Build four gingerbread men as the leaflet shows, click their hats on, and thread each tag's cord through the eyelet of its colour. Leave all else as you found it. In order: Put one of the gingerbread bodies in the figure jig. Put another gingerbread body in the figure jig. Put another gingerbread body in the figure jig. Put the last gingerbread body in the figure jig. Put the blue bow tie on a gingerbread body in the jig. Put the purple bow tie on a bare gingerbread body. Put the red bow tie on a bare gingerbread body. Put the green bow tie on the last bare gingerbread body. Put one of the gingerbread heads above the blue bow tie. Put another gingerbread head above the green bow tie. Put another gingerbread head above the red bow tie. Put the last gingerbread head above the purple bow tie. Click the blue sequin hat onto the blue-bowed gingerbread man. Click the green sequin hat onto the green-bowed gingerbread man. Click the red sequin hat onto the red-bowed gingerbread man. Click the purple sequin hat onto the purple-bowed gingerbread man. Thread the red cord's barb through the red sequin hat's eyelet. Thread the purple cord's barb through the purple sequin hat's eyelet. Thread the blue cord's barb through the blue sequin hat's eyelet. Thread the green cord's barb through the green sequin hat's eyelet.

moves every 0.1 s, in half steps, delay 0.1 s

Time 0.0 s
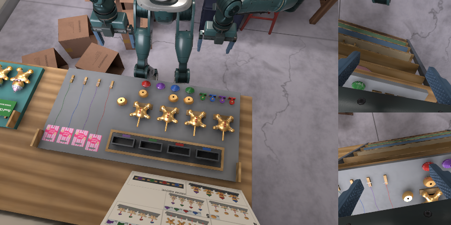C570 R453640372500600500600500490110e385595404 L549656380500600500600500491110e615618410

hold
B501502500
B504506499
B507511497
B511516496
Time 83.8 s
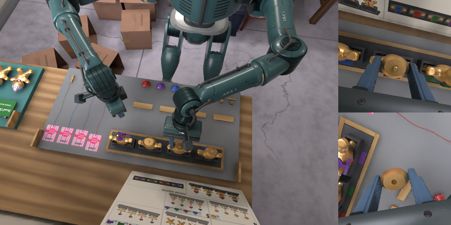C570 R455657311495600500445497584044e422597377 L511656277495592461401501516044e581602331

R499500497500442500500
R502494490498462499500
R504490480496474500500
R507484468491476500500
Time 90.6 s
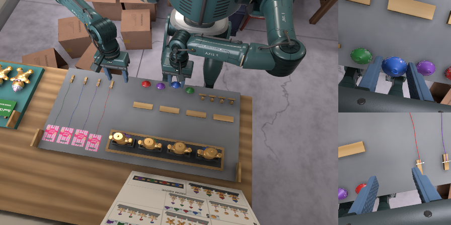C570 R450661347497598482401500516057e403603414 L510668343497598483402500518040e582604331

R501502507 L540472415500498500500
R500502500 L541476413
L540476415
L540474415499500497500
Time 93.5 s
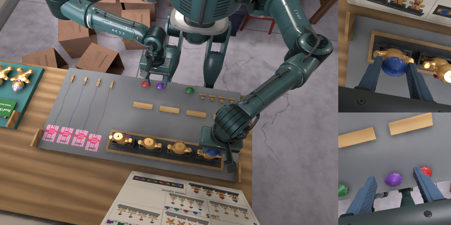C570 R492666343497599483401500516062e423599375 L537649272499598482402502518040e595600331

R597510484e590498435 L500526500
R592508486
R583508486
R567508488 L500510500
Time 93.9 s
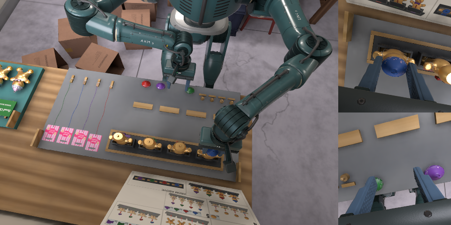C570 R513668340497598483401499516062e442599360 L538651272499598481402502518040e595601331

R545506492 L500504500
R522502494 L500498500
L499492502
R500500500 L500488500e497488501
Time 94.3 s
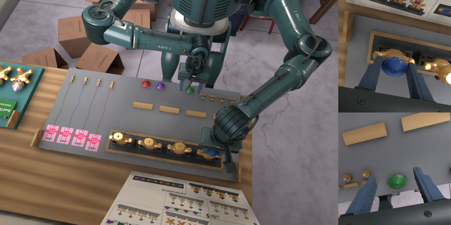C570 R523669338497598483401500516062e452600355 L537651272499598482402502518040e595601331

L500484500e499488502
Le499490502
hold
hold
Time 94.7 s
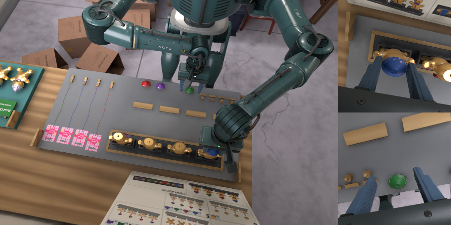C570 R524670338497598483401500516062e452600355 L537648272499598482402502518040e595599331

hold
R503518512500500500491 L500504500
R506536522 L500508500
R506540522 L500512500
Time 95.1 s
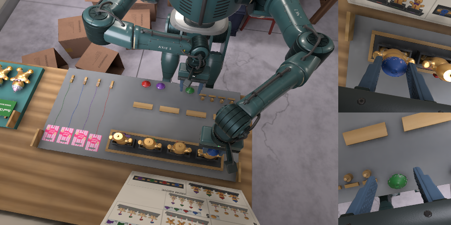C570 R524671339497598483401500516058e452601355 L537649272499598482402502518040e594599331

R504534517 L500510500500500500514
R501530512 L500506500
R500526509
R499516506
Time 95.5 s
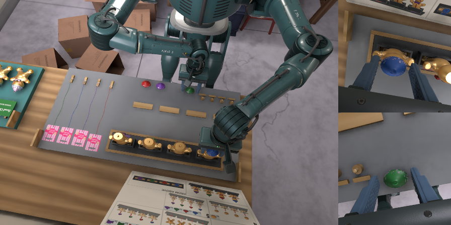C570 R525679343497598483401500516053e454606354 L537651272499598482402502518054e595600331

hold
hold
R501500498500500500460
R501500498500500500460
R500500500500500500460
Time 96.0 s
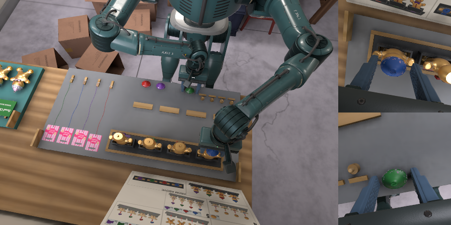C570 R525681343497598483401500516048e454607354 L537651272499598482402502518054e595600331

R500500500500500500460
R500500500500500500490
R500500500500500500490
R500500500500500500490
hold
L500496500
L500476500
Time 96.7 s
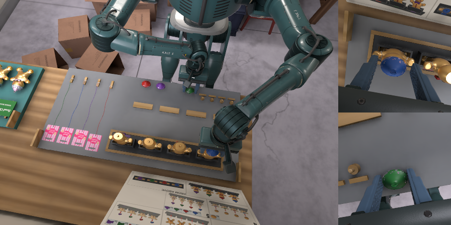C570 R525681343497598483401500516041e454607354 L537651272499598482402502518054e595600331

L503454503
L520458529
R500498500 L539478554
R502486501 L554500572501500503500
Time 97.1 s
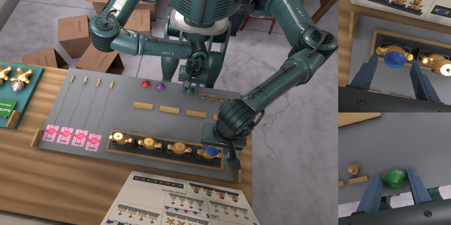C570 R525681343497598483401500516041e454607354 L539644275499598482402502518054e598596331

R500470500 L558520582e600504522
R499456497 L561530586502498501500e595504529
R494446493 L561532586e588510532
R477446468 L561532586e584514537
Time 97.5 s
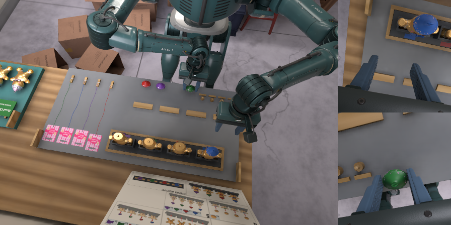C570 R525673343497598483401500516041e452602355 L553647294498598482402501517054e624597338

R460454443 L560532588502500501500e580514542
R447464426 L560532588e578516547
R444468419 L560530588502498501500e573516552
R443470416 L558530582e566516553
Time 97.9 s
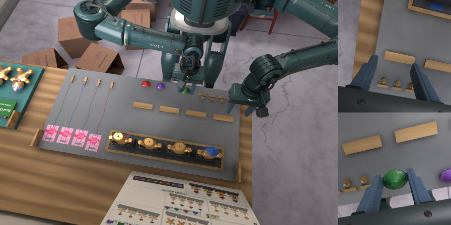C570 R517664332497599483401500516041e446598358 L565653310497598482402501517054e637599345

R442470418 L552526575
R442470418 L541522560
R445470417 L530516542502500501500
R445472417e502490501 L514508522
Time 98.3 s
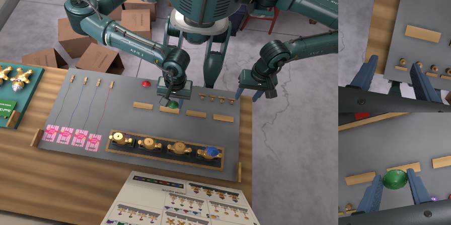C570 R502657312497599483401500516041e440597361 L577659327497598482401500516054e651603358

R444472419
R446472424497502501500 L500500500
R452476431
R463482444
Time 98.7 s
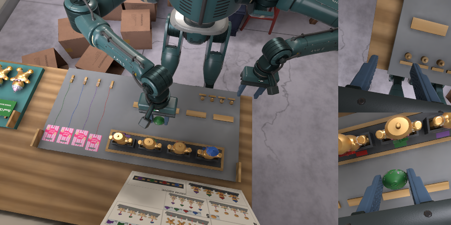C570 R490651295497599483401500517041e442596360 L578660329497598483401500516054e652604358

R475488463
R487494481
R496498494500500500500
hold
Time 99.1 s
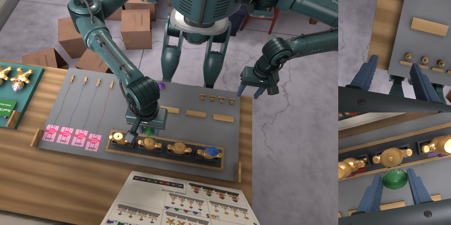C570 R485648288497598483401500517041e444596359 L578660329497598483401500516054e652604358

hold
R498502479498504499500
R496506459497506497500
R496508463497504497500
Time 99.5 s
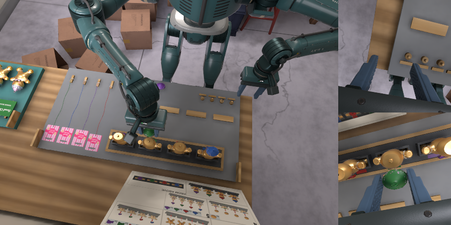C570 R484648285497598482402501519041e447598358 L578660329497598483401500516054e652604358

R499508478496504498500
R500510489498502499500
R502512496
R498510499
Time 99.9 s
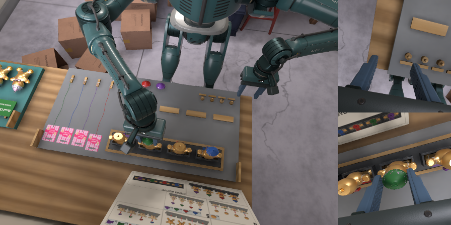C570 R484650281498598481402502521041e449599357 L578660329497598483401500516054e652604358

R499510502e497498503
R500514500
R500512500
R500512500
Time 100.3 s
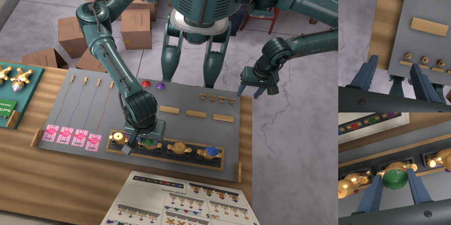C570 R484653280498598481402502521041e449599357 L578660329497598483401500516054e652604358

R500514500
R500516500
R500514500
R500510500
R500504500
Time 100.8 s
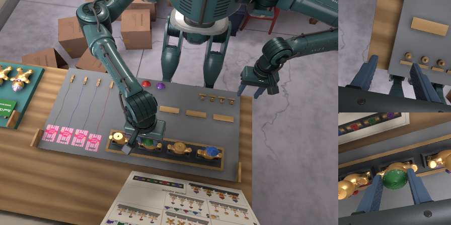C570 R484653280498598480402502521041e448600357 L578660329497598483401500516054e652604358

R502498501
R502492501 L500500500
R502486501
R500484500
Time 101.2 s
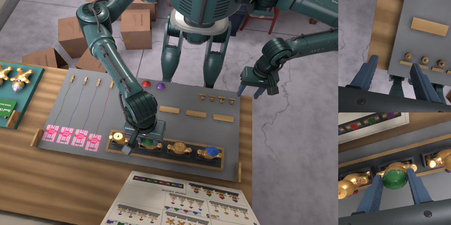C570 R484653281498598481402502521041e449599357 L578660329497598483401500516054e652604358

R500490500
hold
hold
R501504498
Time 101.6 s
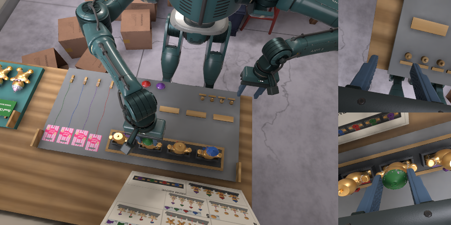C570 R484650281498598481402502521041e449598357 L578660329497598483401500516054e652604358

R501508498
R502512501
R502512501500500500513
hold
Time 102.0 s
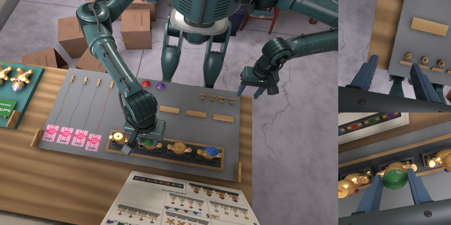C570 R484652281498598481402502521041e449599357 L578660329497598483401500516054e652604358

hold
hold
hold
hold
L496500500500500500508
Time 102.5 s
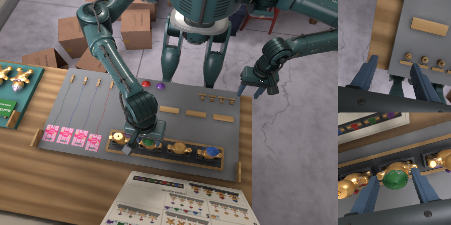C570 R484653280498598481402502521054e449600357 L578660329497598483401500516054e652604358

L474502504
R500496500 L448504508
R498478499 L423506510
R496456505 L407506514e420488430
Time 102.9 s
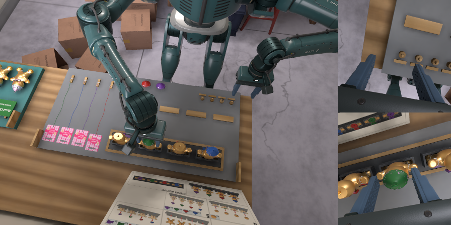C570 R484652280498598481402502521054e449599357 L573660330497598483401500516062e648603353

R479454523 L397508516e404486429
R458468545 L394508517e395494436
R443492560e423488547 L392508518e393498446
R436512570e417496555 L392506516
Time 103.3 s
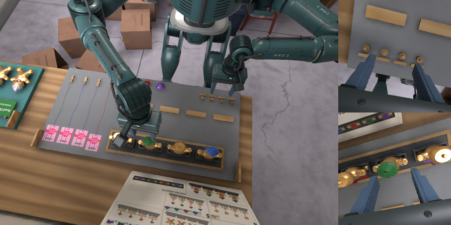C570 R478644287498598481402502521054e438595363 L548662334498599483401501516062e620601336

R434520576502498501500 L394506517499500502500
R431522577 L394508517
R431522577 L394508517
R431522577502498501500 L392508516
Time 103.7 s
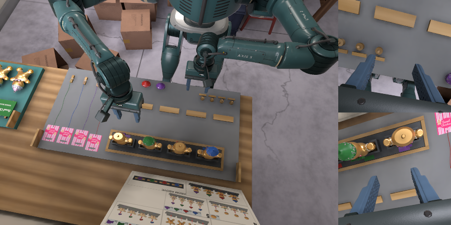C570 R465647302498598481402502520054e424596374 L527664337498599483401500516062e601602331

R432522575 L394508517
R432522575 L394506517e394506512
R432520575 L394506517e397504520
R432520575502498501500 L395508515e403508527
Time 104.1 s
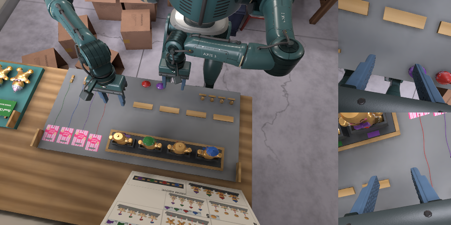C570 R449652321498598481402501519054e408601397 L501665342498599483401500516062e571604333

R432520575 L400508513e407510533
R433520573 L409506512
R435520574502500501500 L430504511
R435520574 L449502506
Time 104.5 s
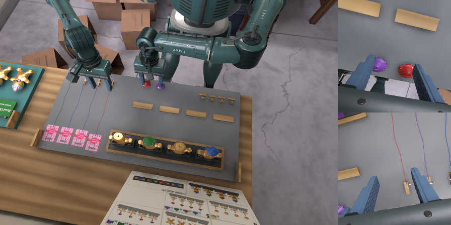C570 R436656336498598482402501518054e403605413 L482667345498599483401501516062e556606339

R437518568502498501500 L475502502
R442518562 L494500499
R457514549 L501500498
R469510535
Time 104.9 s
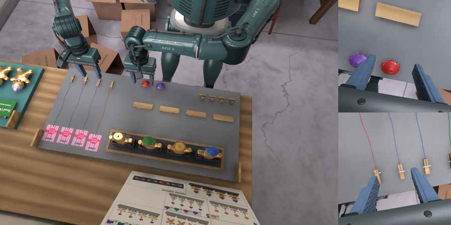C570 R421661353498598482401501517054e402610436 L475667346497599483401500516062e550607343

R483504519501500503500
hold
hold
hold
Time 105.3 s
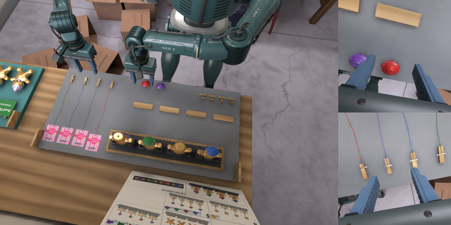C570 R418662356497598483401500517054e403610439 L475667346497599483401500516062e550607343

L501514507500502500491
L502528514
L504534517500502500500
L504532517500502500500
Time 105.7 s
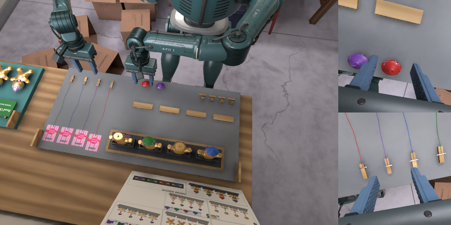C570 R418662356497598483401500517054e403610439 L475671347497599483401500517053e550609343

L503526512500502500500
L502522510
L501520507
L502520505
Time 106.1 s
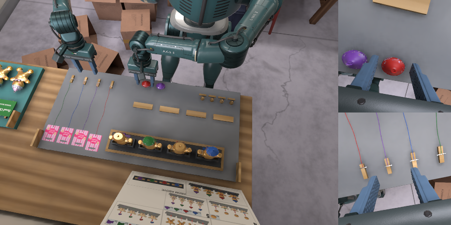C570 R418662356497598483401500517054e403610439 L476677350497598483402500518053e550612343

L501512503
hold
hold
L500500500500500500460
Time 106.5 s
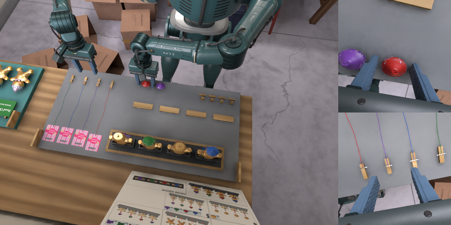C570 R418662356497598483401500517054e403610439 L476679351497599483402500518053e549613343

L500500500500500500460
L500500500500500500460
L500500500500500500460
hold
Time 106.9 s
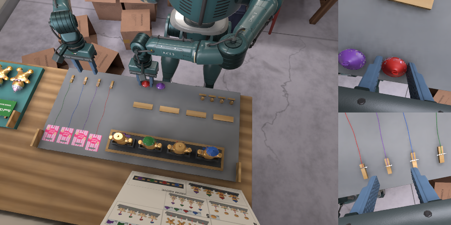C570 R418662356497598483401500517054e403610439 L476679351497599483402500518040e549613343

hold
L500492500
L500478500
L501464498
Re500498500 L501452498e503468497
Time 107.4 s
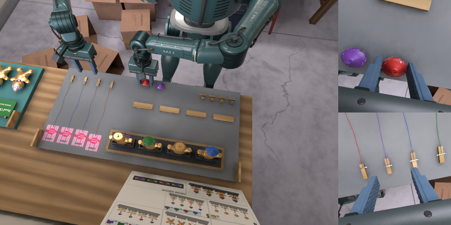C570 R418662356497598483401500517054e403610439 L476676351497598483402500518040e550612343

L510448483
L525452454
L538460429
L543468416
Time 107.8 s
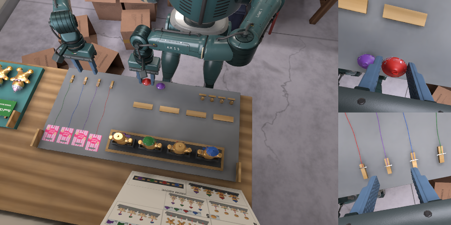C570 R418662356497598483401500517054e403610439 L480665344497598483402500518040e553606341

L547476414
L547476414
L547476414501498498500
L547476414e540482489
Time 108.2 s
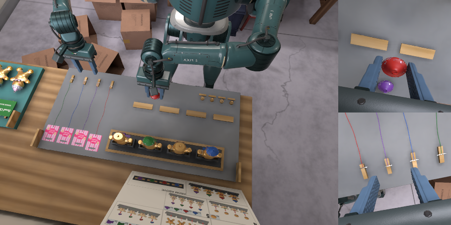C570 R418662356497598483401500517054e403610439 L491658323497599484402500518040e567603334

L547476414e539482491
R500500500 L547474414
L547476414498498499500
L545476413
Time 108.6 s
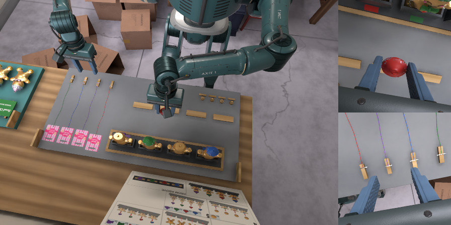C570 R418662356497598483401500517054e403610439 L500653306497599484402500518040e573601333

L543476416
L543478423
L537482435
L525486452
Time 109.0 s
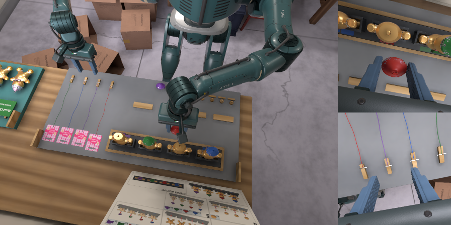C570 R418662356497598483401500517054e403610439 L509648288497598483401500517040e577600332

L515490472
L506496487
hold
hold
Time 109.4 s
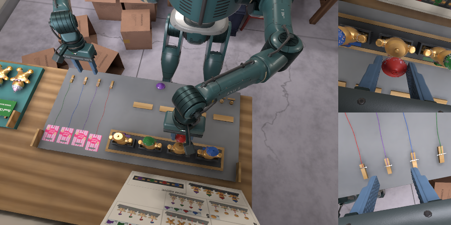C570 R418662356497598483401500517054e403610439 L512647282497598482401500517040e576600332

hold
hold
R523502497500500500509 L496502483
R549506493 L495504467501502498500
R571508488 L495508472501504498500
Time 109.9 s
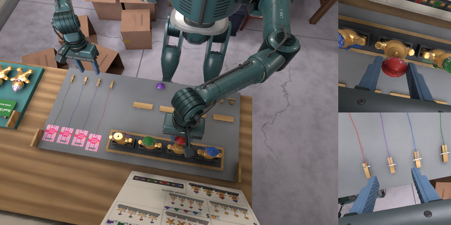C570 R421662356497598483401500517060e403610438 L511647280497598483401500517040e575600333

R584508487 L498508484
R596508485501500498500 L501508494
R599510484e504484427 L499510497
R599512484e508478416 L498512499
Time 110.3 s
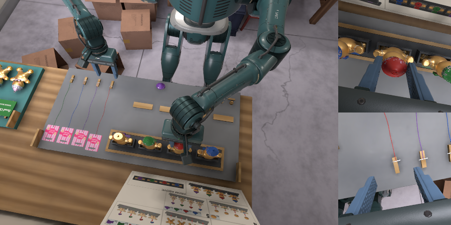C570 R441664352497599483401500517063e402608427 L511649277497598483402501519040e570601334

R599510484e514486410 L500512500
R599510484e523488403 L501516503
R599510484 L500516500
R598508486 L500514500
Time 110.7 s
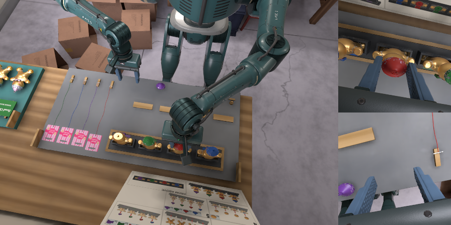C570 R462666348497599483401499517063e405605407 L511651277498598482402501519040e570603334

R599510484 L499516502
R592512484 L499518502
R583510486
R562506488 L500512500
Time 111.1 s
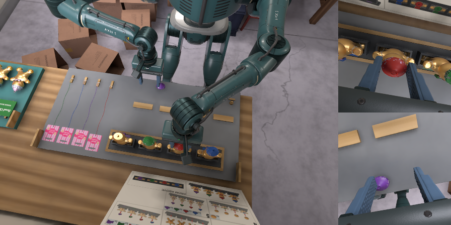C570 R484668345496598483401499517063e415604384 L511651277497598482402501519040e570603333

R543504491 L500506500
R524502495 L499500502
L499494502
R500500500 L499488502
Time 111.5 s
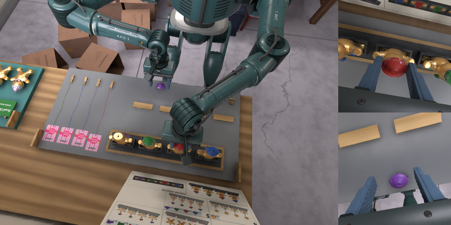C570 R492669343497598483402500517063e422604375 L511651277497598483402501519040e570603334

L500484500
hold
hold
hold
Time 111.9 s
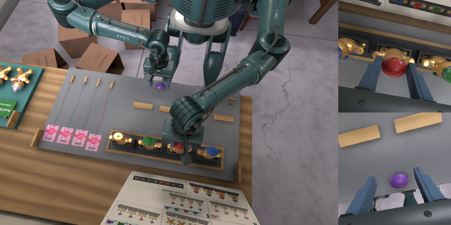C570 R492669343497598483401500517063e422604375 L511648277498598483402501519040e570602334

R500514509500496500491 L500504500e502494501
R501528518500494500500 L500508500
R500534520500494500500 L500510500
R500532515 L500512500500500500514
